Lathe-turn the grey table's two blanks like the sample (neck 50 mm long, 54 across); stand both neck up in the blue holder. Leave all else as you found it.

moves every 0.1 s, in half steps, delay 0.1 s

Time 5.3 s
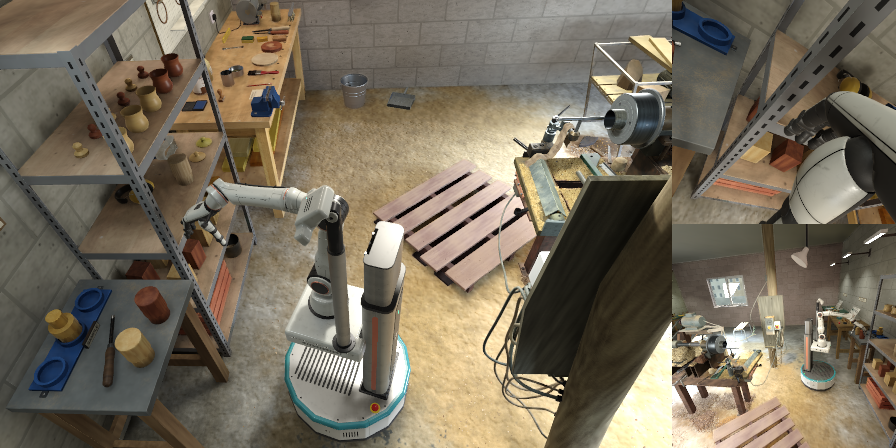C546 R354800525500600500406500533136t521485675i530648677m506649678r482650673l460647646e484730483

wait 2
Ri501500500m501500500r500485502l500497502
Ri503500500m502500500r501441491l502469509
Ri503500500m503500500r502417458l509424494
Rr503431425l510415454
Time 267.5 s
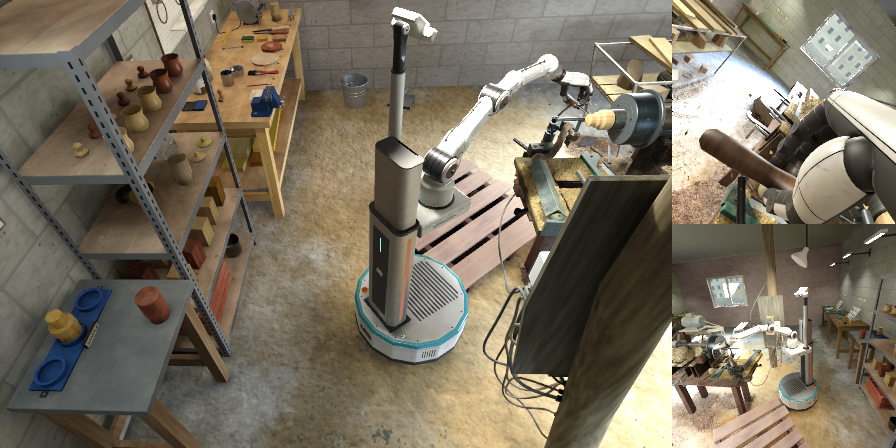C546 R783779710534594493594467510026t522539676i530586678m506585677r482581672l461584655e652726637

hold
hold
hold
hold
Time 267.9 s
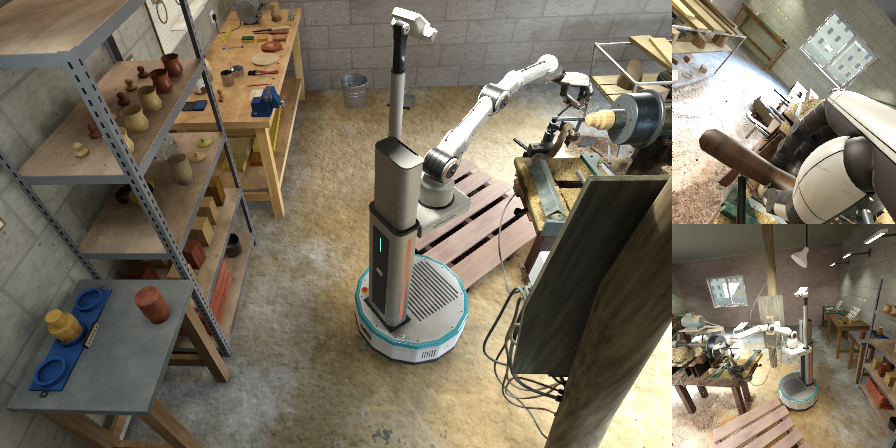C546 R783779710534594493594467510026t522538676i530586678m506585677r482581672l461584655e652726637

hold
hold
R502498486
hold
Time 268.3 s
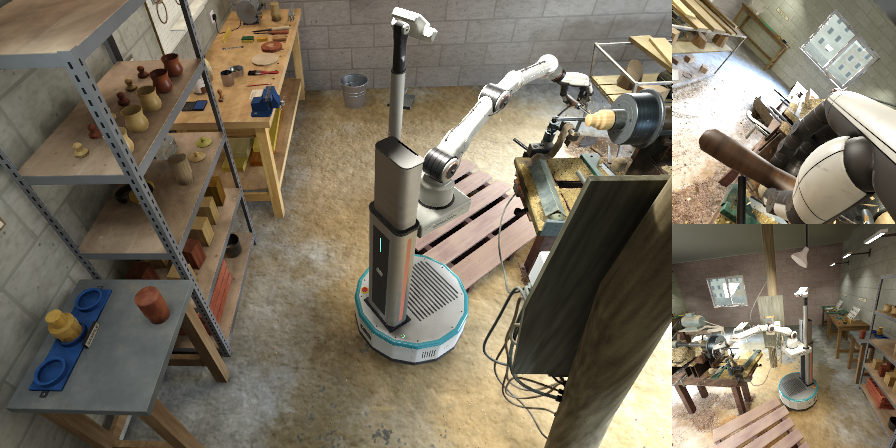C546 R783779710534594493594467510026t522539676i530586678m506585677r482581672l461584655e652726637

hold
hold
hold
hold
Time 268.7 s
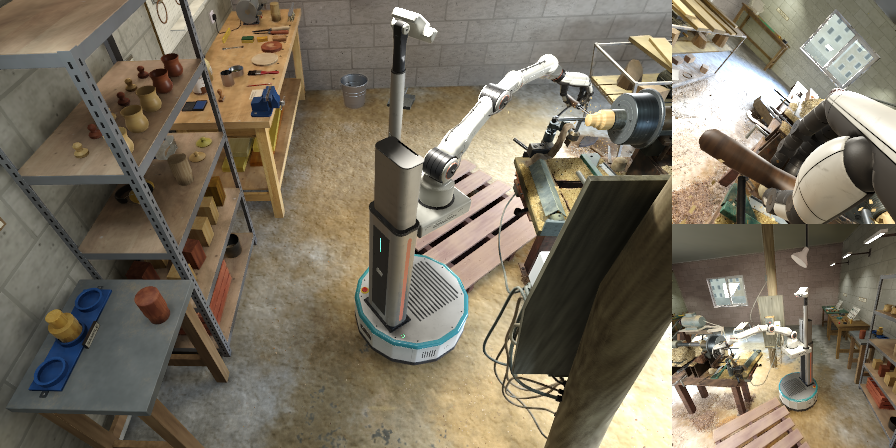C546 R783779710534594493594467510026t522539676i530586678m506585677r482581672l461584655e652726637

hold
hold
hold
Rt492527492
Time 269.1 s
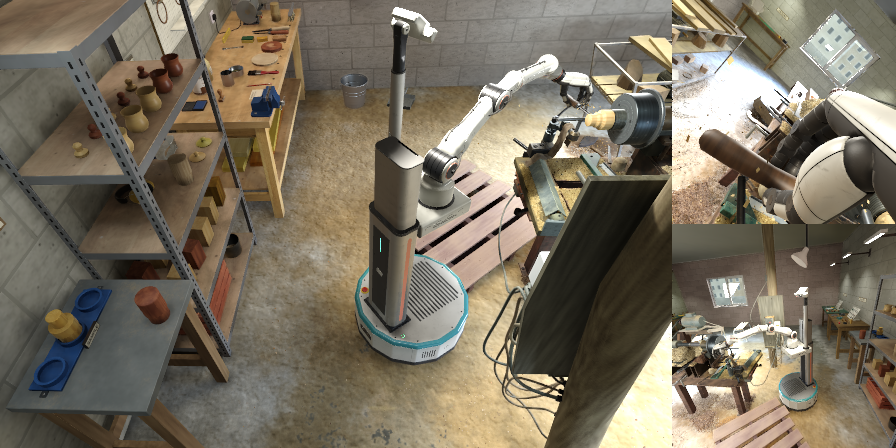C546 R783779710534594493594467510026t522539676i530586678m506585677r482581672l461584655e652726637

hold
hold
hold
hold
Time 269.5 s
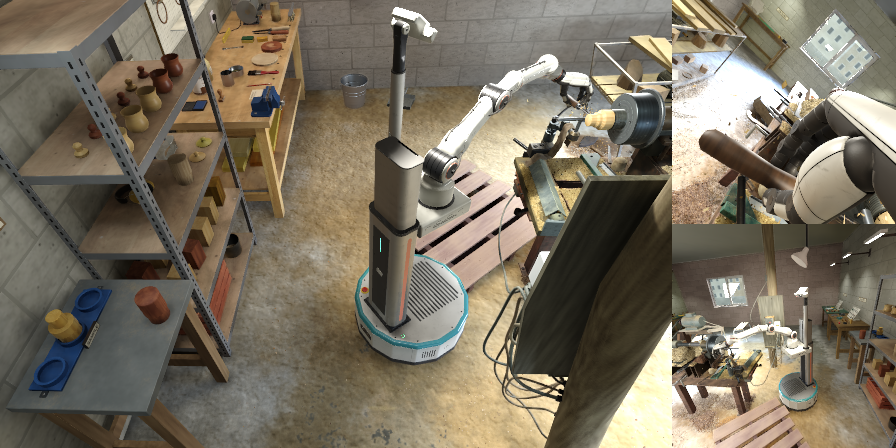C546 R783779710534594493594467510026t521538677i530586678m506585677r482581672l461584655e652726637

hold
hold
hold
hold
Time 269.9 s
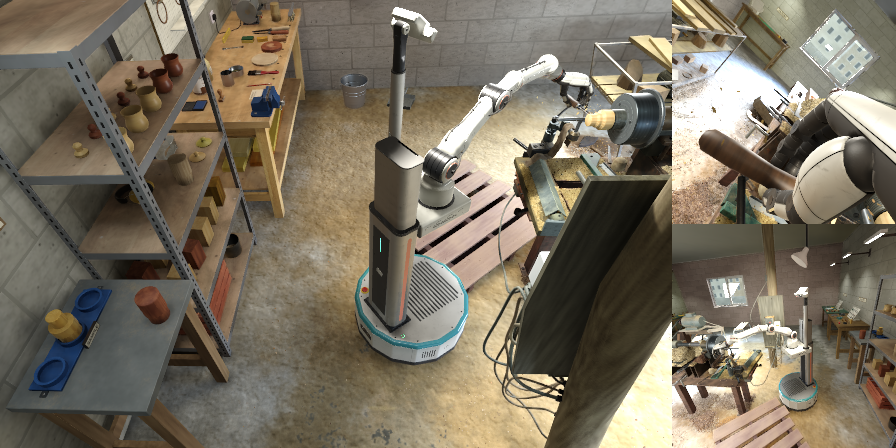C546 R783779710534594493594467510026t521538677i530586678m506585677r482581672l461584655e652726637

hold
hold
hold
hold
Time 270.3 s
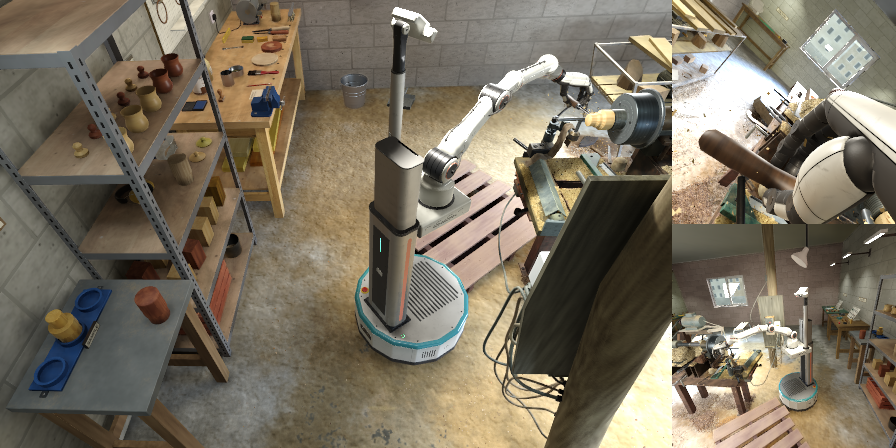C546 R783779710534594493594467510026t521538677i530586678m506585677r482581672l461584655e652726637

hold
hold
hold
hold
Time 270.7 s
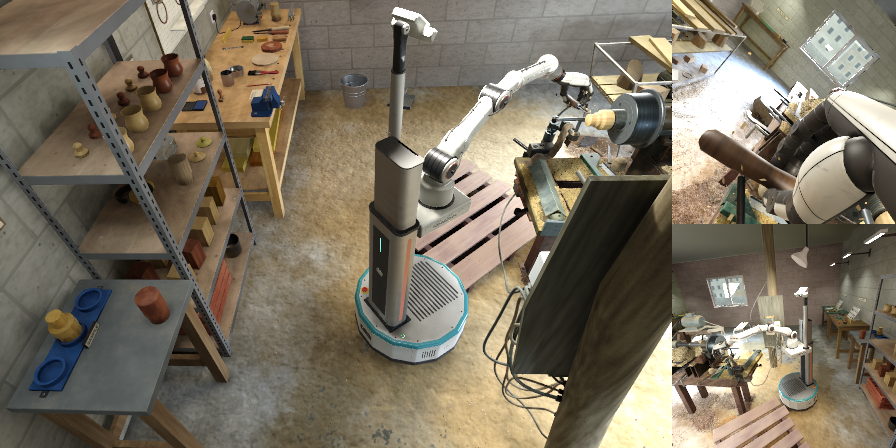C546 R783779710534594493594467510026t521538677i530586678m506585677r482581672l461584655e652726637

hold
hold
R502498486
hold
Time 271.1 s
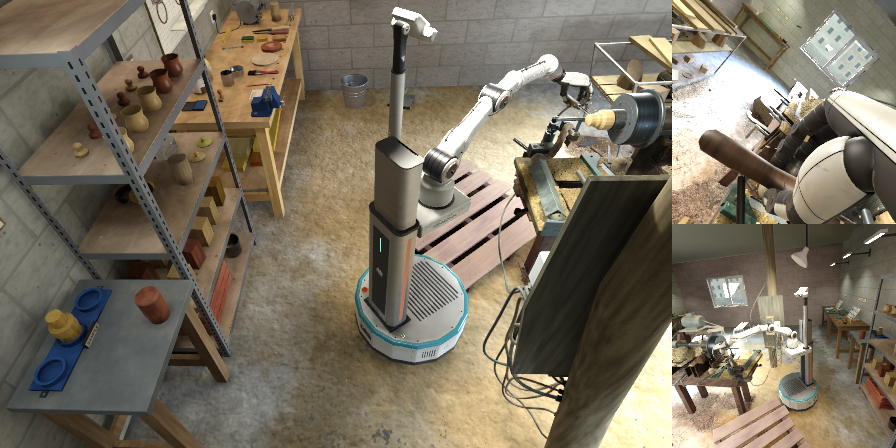C546 R783779709534594493594467510026t521538677i530586678m506585677r482581672l461584655e652726637

hold
hold
hold
hold
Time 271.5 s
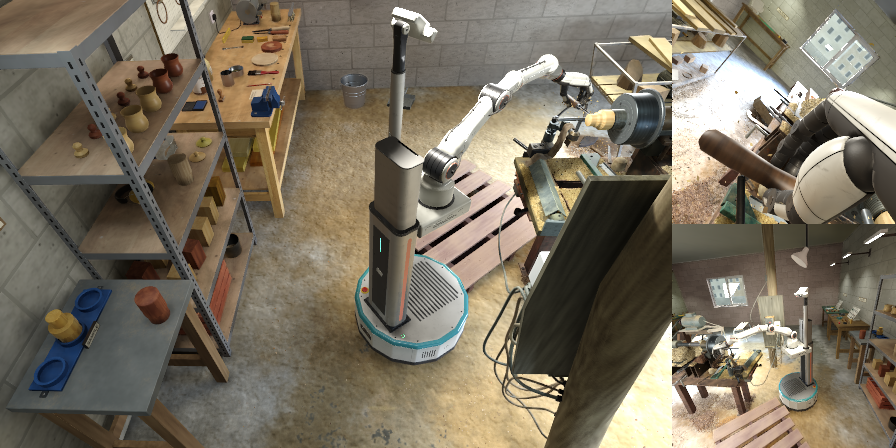C546 R783779709534594493594467510026t521538677i530586678m506585677r482581672l461584655e652726637

hold
hold
hold
hold
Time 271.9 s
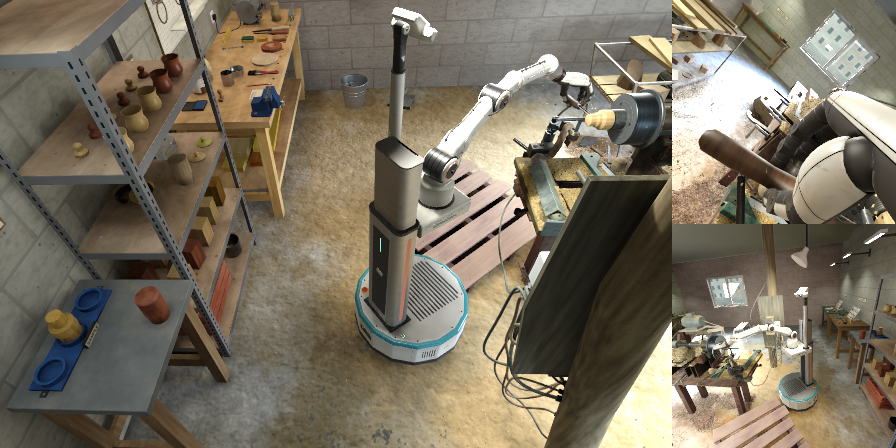C546 R783779709534594493594467510026t521538677i530586678m506585677r482581672l461584655e652726637

hold
hold
hold
hold
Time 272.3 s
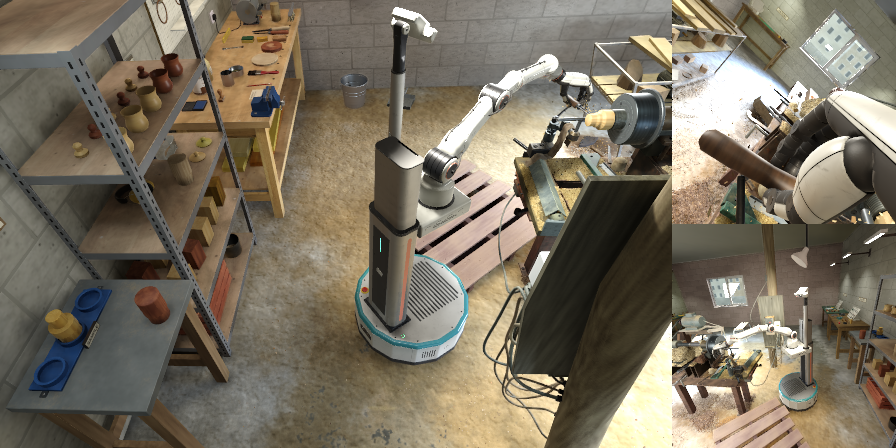C546 R783779709534594493594467510026t521538677i530586678m506585677r482581672l461584655e652726637

R502498486
hold
hold
hold
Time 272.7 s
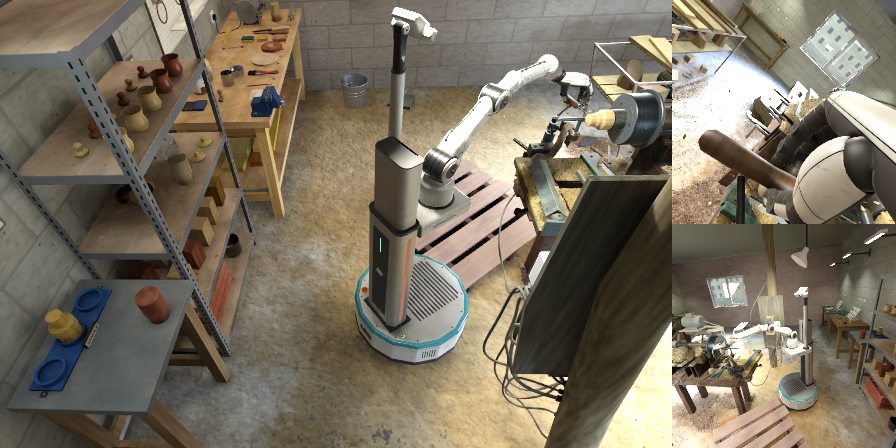C546 R783779709534594493594467510026t521538677i530586678m506585677r482581672l461584655e652725637

hold
hold
hold
hold
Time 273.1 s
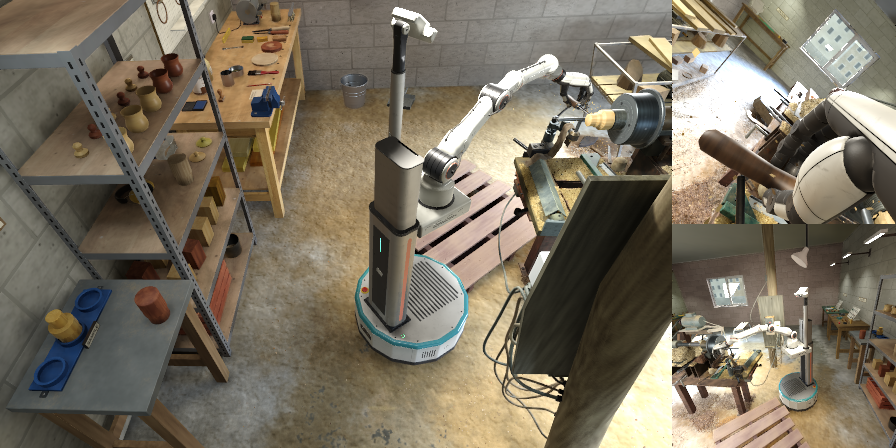C546 R783779709534594493594467510026t521538677i530586678m506585677r482581672l461584655e652725637

hold
hold
hold
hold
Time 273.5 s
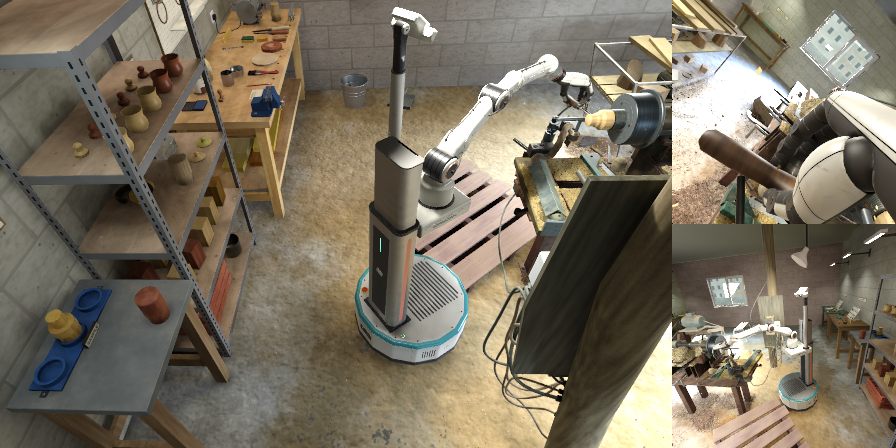C546 R783779709534594493594467510026t521538677i530586678m506585677r482581672l461584655e652725637

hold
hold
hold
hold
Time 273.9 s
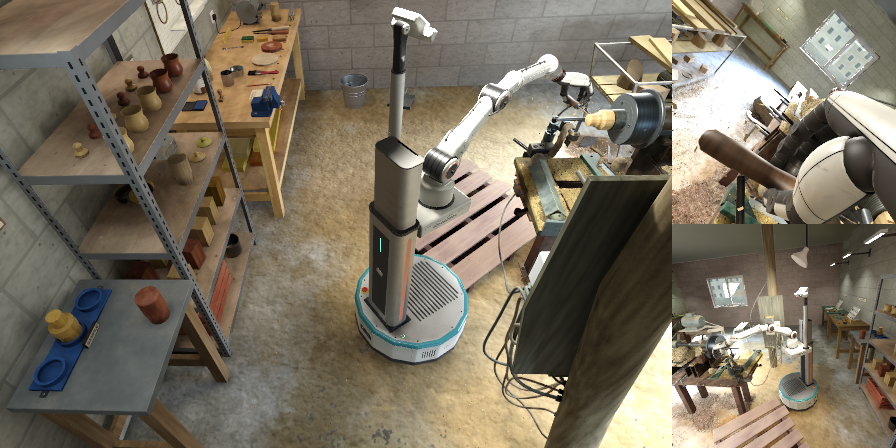C546 R783779709534594493594467510026t521538677i530586678m506585677r482581672l461584655e652725637

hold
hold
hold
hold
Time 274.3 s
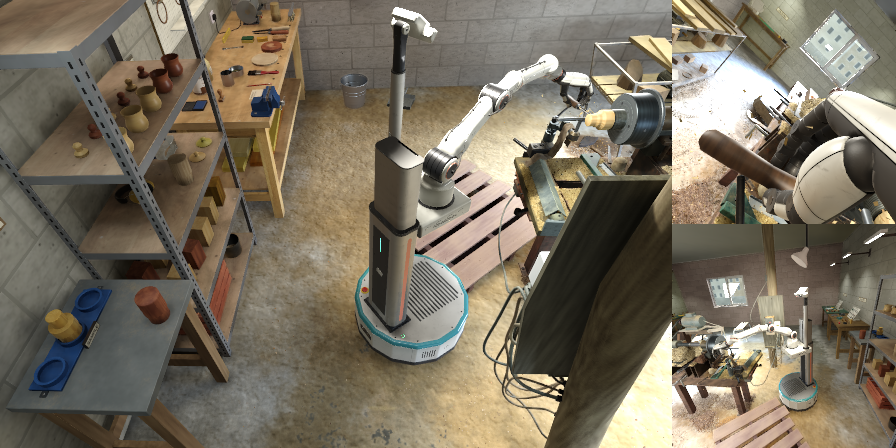C546 R783779709534594493594467510026t521538677i530586678m506585677r482581672l461584655e652725637

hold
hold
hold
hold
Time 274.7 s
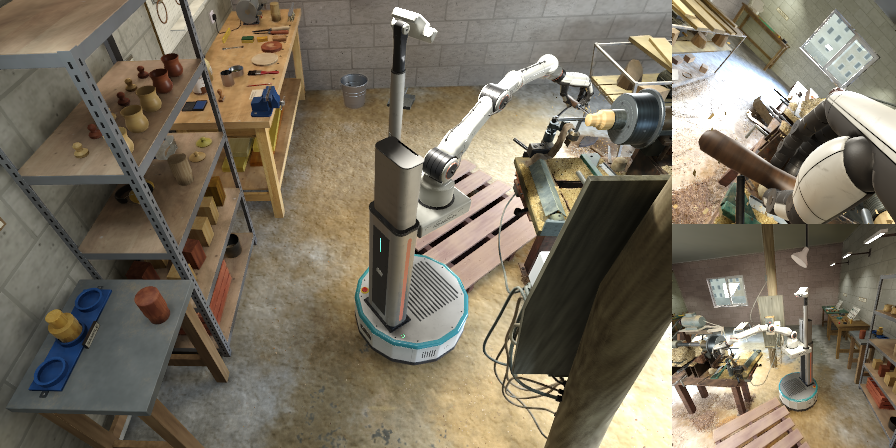C546 R783779709534594493594467510026t521538677i530586678m506585677r482581672l461584655e652725637

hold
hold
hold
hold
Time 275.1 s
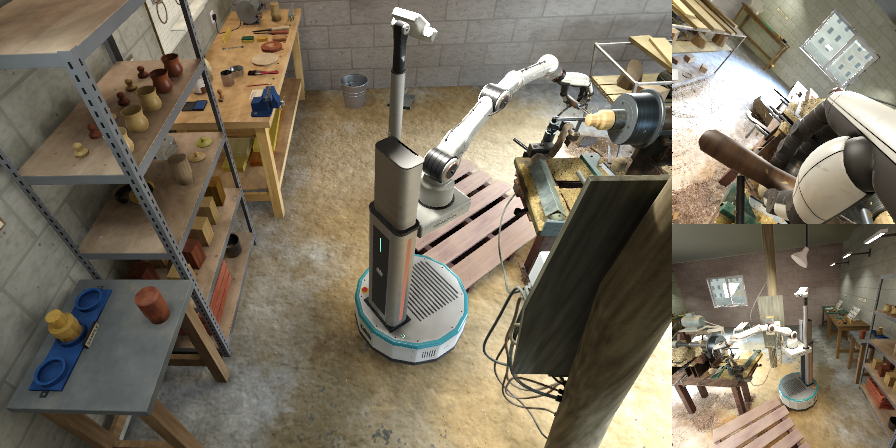C546 R783779709534594493594467510026t521538677i530586678m506585677r482581672l461584655e652725637

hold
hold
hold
R502498486
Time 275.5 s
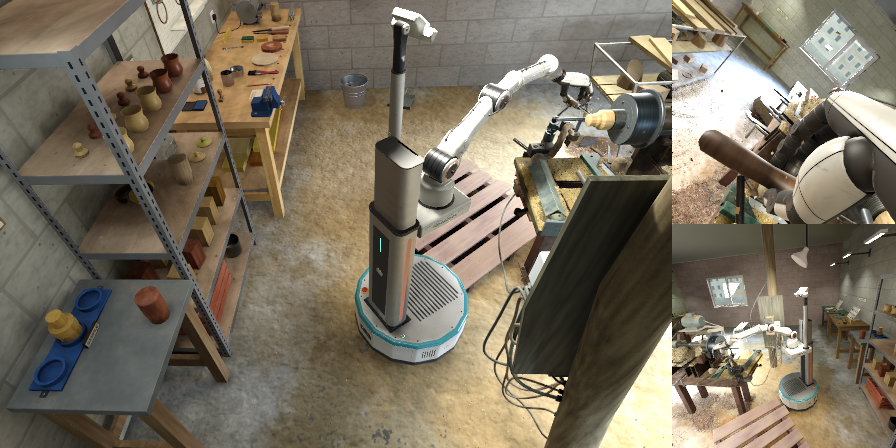C546 R783779709534594493594467510026t521538677i530586678m506585677r482581672l461584655e652725637

hold
hold
hold
hold
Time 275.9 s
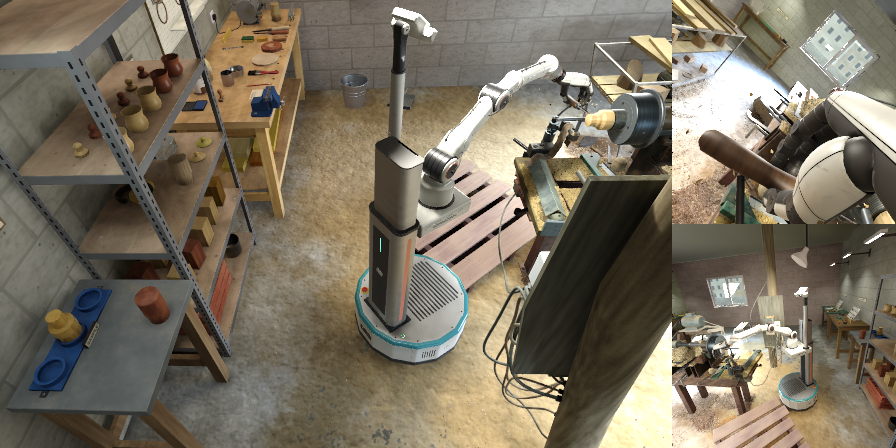C546 R783779709534594493594467510026t521538677i530586678m506585677r482581672l461584655e652725637

hold
hold
hold
hold
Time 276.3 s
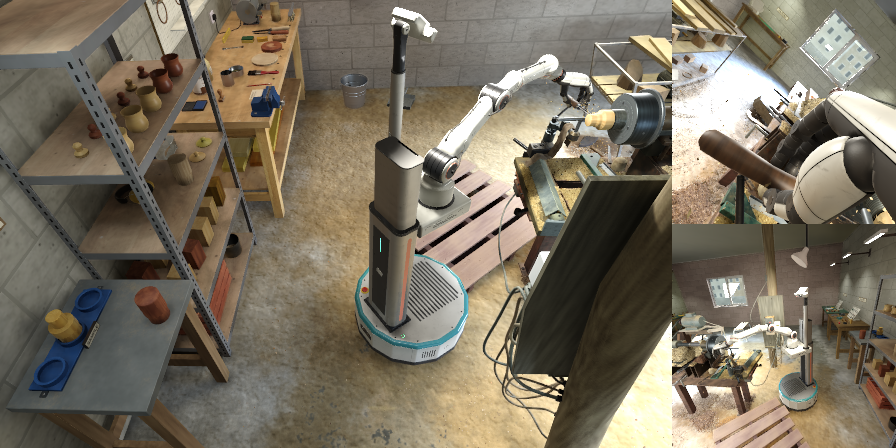C546 R783779709534594493594467510026t521538677i530586678m506585677r482581672l461584655e652725637

hold
hold
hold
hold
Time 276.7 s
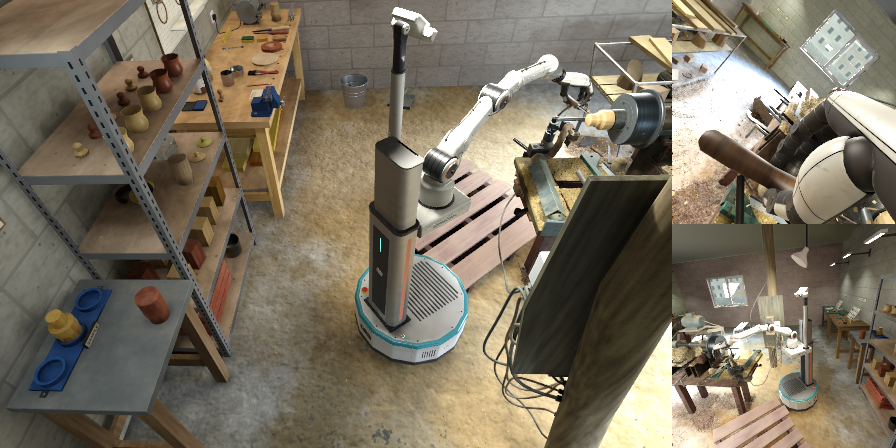C546 R783779709534594493594467510026t521538677i530586678m506585677r482581672l461584655e652725637

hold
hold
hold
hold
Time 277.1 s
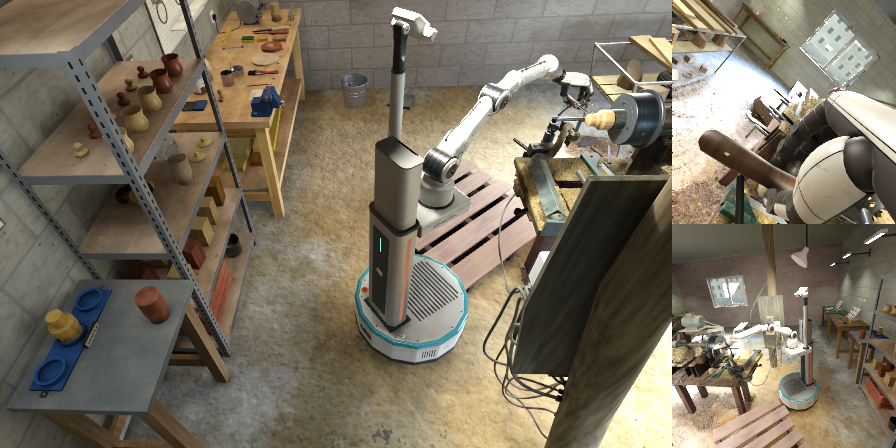C546 R783779709534594493594467510026t521538677i530586678m506585677r482581672l461584655e652725637

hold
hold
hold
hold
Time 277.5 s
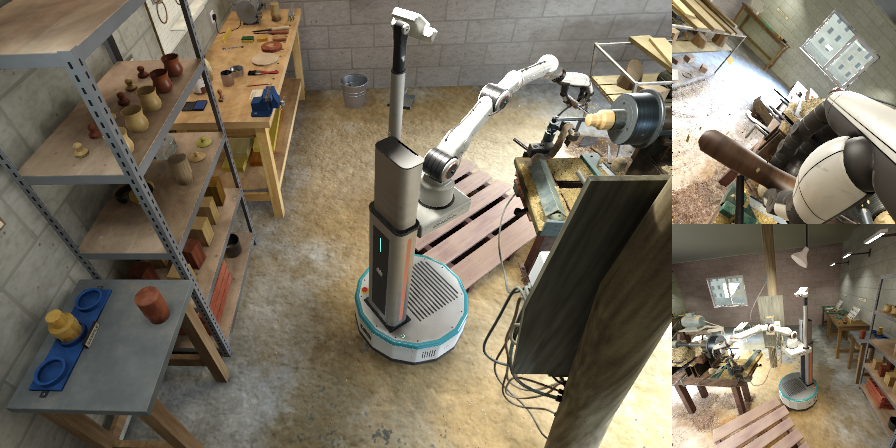C546 R783779709534594493594467510026t521538677i530586678m506585677r482581672l461584655e652725637

R502498486
hold
hold
hold
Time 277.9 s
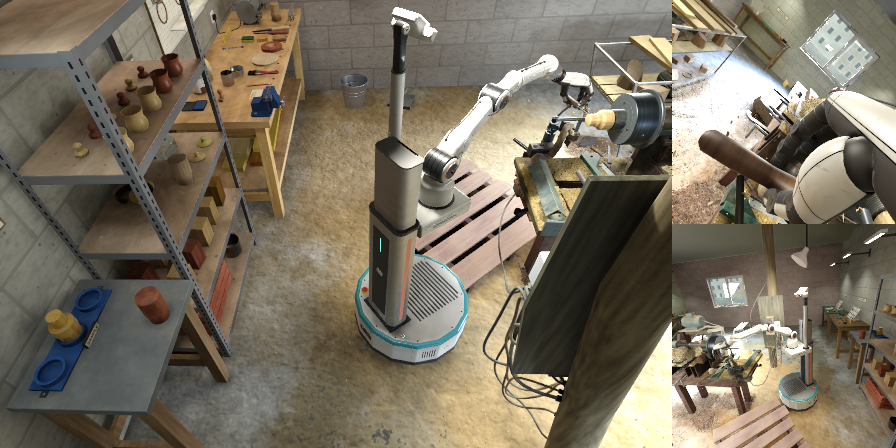C546 R783779709534594493594467510026t521538677i530586678m506585677r482581672l461584655e652725637

hold
hold
hold
hold
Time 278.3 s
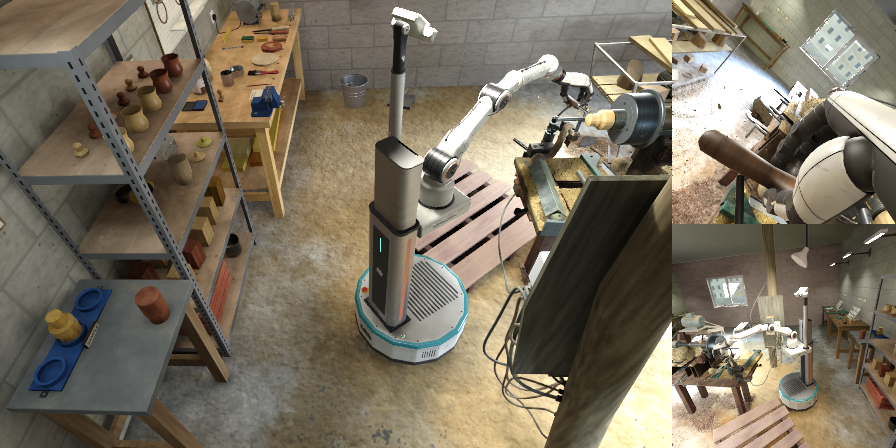C546 R783779709534594493594467510026t521538677i530586678m506585677r482581672l461584655e652725637

hold
hold
hold
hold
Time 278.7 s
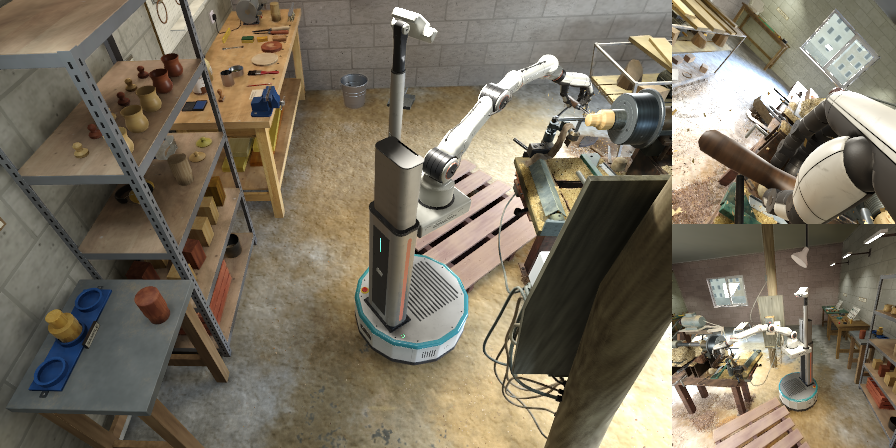C546 R783779709534594493594467510026t521538677i530586678m506585677r482581672l461584655e652725637

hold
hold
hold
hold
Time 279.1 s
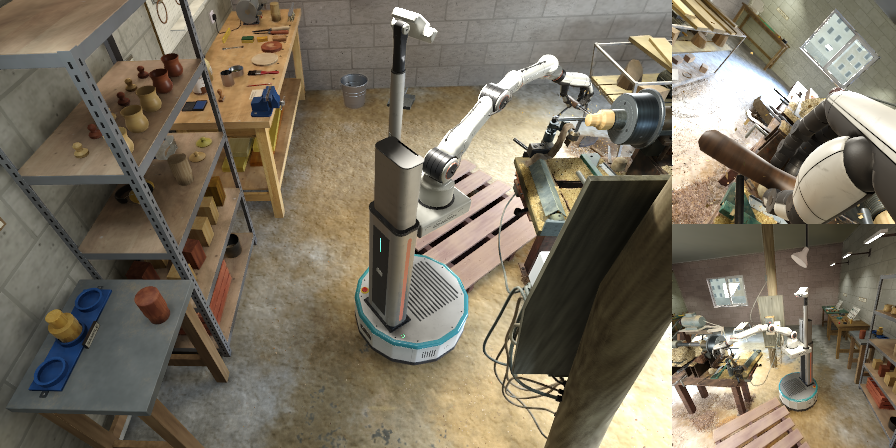C546 R783779709534594493594467510026t521538677i530586678m506585677r482581672l461584655e652725637

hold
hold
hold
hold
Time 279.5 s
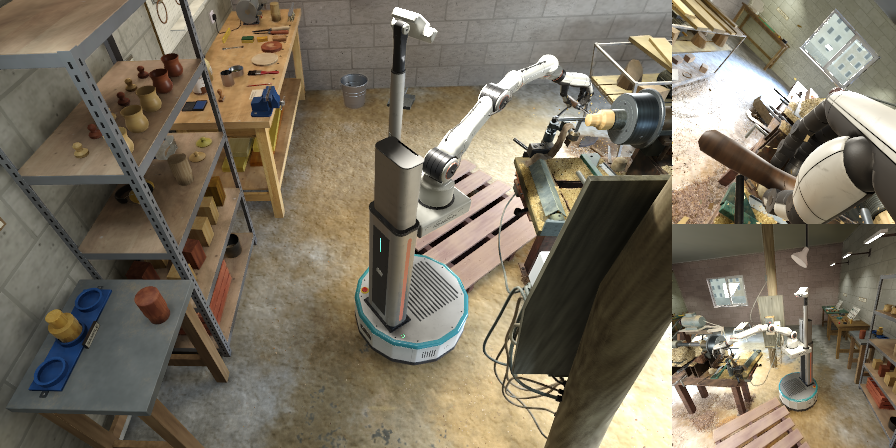C546 R783779709534594493594467510026t521538677i530586678m506585677r482581672l461584655e652725637

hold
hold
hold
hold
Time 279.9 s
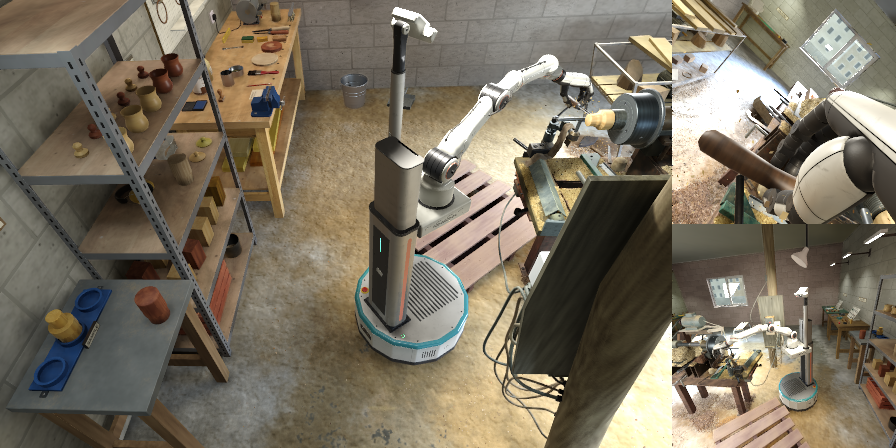C546 R783779709534594493594467510026t521538677i530586678m506585677r482581672l461584655e652725637

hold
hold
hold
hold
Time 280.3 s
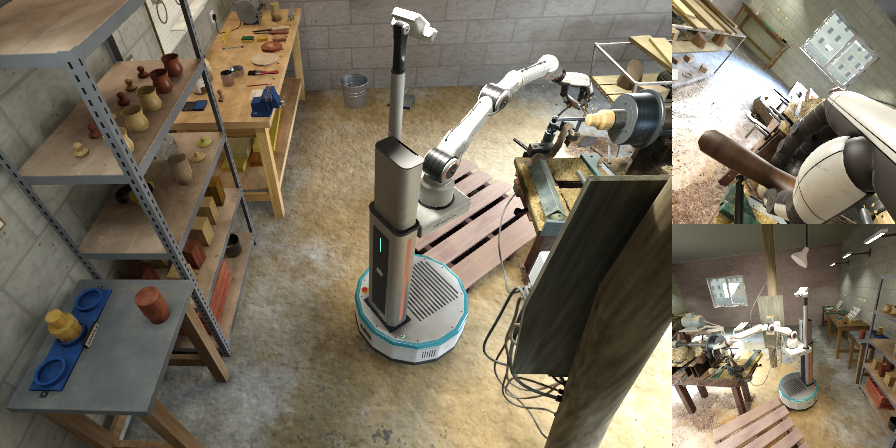C546 R783779709534594493594467510026t521538677i530586678m506585677r482581672l461584655e652725637

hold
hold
R500496487
hold
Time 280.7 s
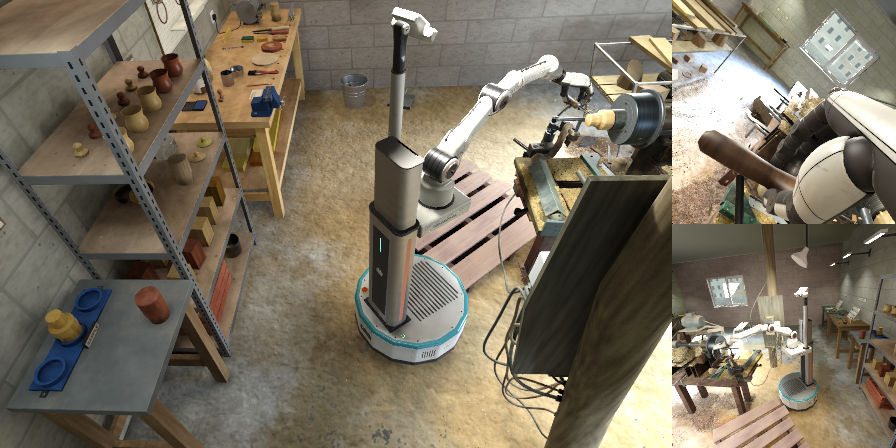C546 R783779709534594493594467510026t521538677i530586678m506585677r482581672l461584655e652725637

hold
hold
hold
hold
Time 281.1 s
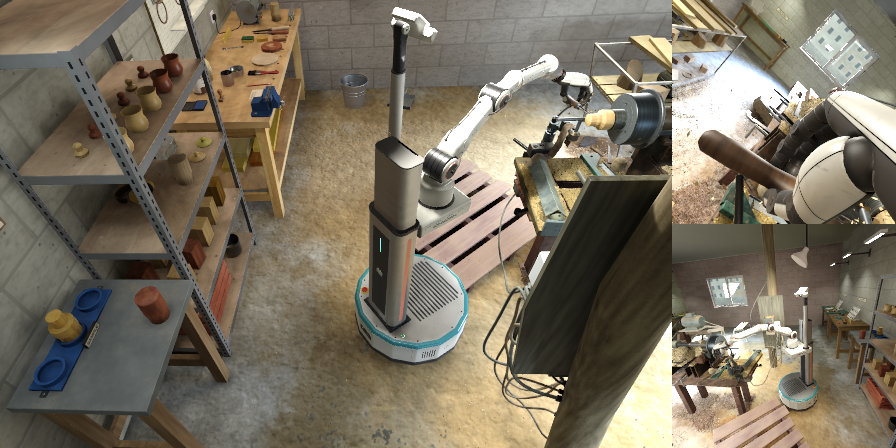C546 R783778709534594493594467510026t521538677i530586678m506585677r482581672l461584655e651725636

hold
Rt494528491m500492497r501496499
hold
hold
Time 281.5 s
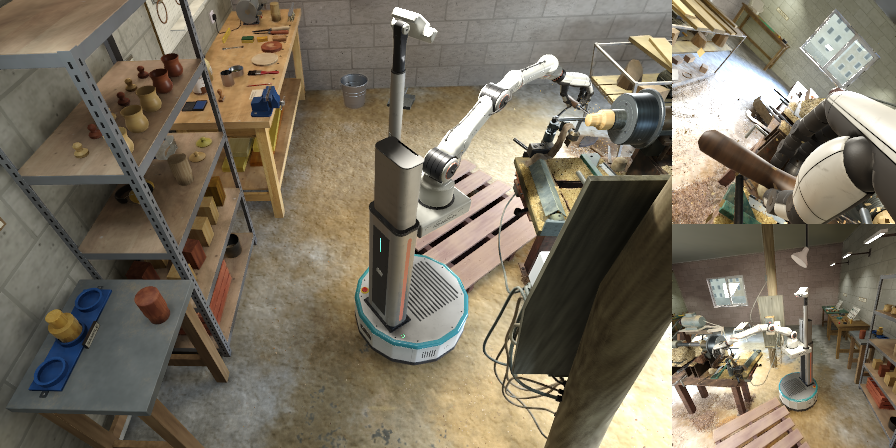C546 R783778709534594493594467510026t521538677i530586678m506585677r482581673l461584655e651725636

hold
hold
R503498487500502500500
hold
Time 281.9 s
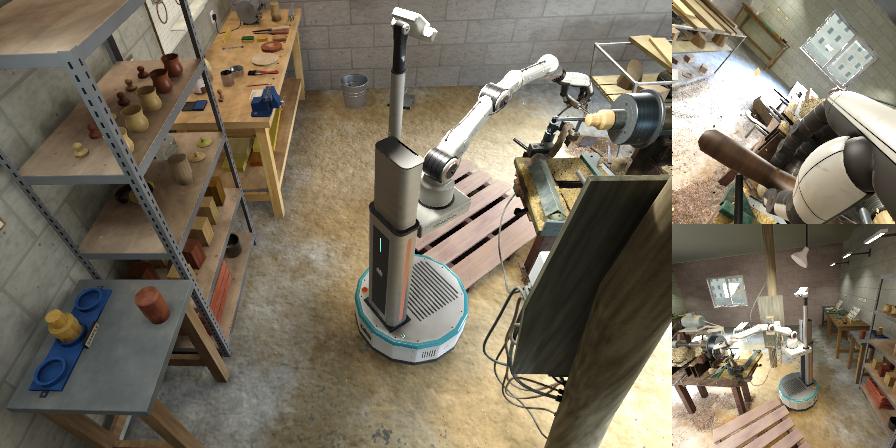C546 R783778709534594493594467510026t521538677i530586678m506585677r482581673l461584655e651725637

hold
hold
hold
hold
